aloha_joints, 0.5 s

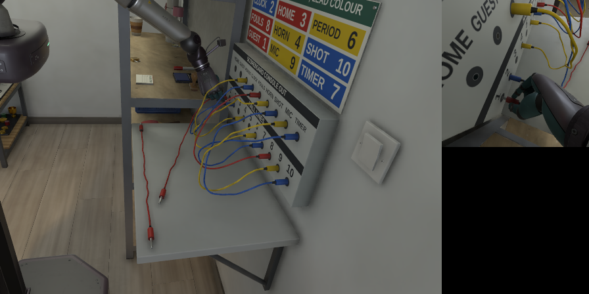R joints -52 87 -45 53 20 36 141, 703 296 152, 57 36 -74, 4 -91 -41, 3, tips 15 35 124, 15 61 126, 6 45 62, -10 43 55, -22 42 51. Torso joints 948. Base. Camera 350 -807 607, 28 81 -51, 96 -25 13
[-0.904, 1.518, -0.780, 0.927, 0.358, 0.627, 2.469, 0.03, 0.015, 0.035, 0.124, 0.015, 0.061, 0.126, 0.006, 0.045, 0.062, -0.010, 0.043, 0.055, -0.022, 0.042, 0.051, 0.948, 0.000, 0.000, 0.000]

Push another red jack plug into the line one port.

[-0.962, 1.490, -0.773, 1.033, 0.364, 0.575, 2.475, 0.12, 0.015, 0.029, 0.124, 0.014, 0.065, 0.125, 0.006, 0.044, 0.070, -0.010, 0.042, 0.062, -0.022, 0.040, 0.054, 0.948, 0.000, 0.000, 0.000]
